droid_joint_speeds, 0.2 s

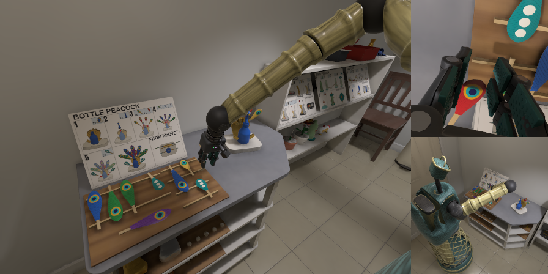R joints 118 29 37 113 80 43 -94, 732 -143 872, 28 0 -96, 6 100 2, 31. Torso joints 676. Base. Camera 204 158 1376, 74 -40 -54, -45 -89 4

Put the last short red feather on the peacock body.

[0.14, 0.11, 0.09, 0.23, -0.62, 0.30, 1.67, 0.80, -0.002, 0.000, 0.000, 0.00]
